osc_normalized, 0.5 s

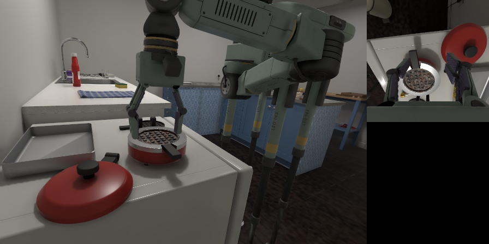R 674 234 969, 1 1 -100, 99 -11 1, 82. Base. Camera 805 571 1094, -48 -83 -29, -88 48 8

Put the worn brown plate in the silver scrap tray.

[-0.229, 0.009, -0.135, 0.007, -0.002, 0.132, -0.36, 0.000, 0.000, 0.000]
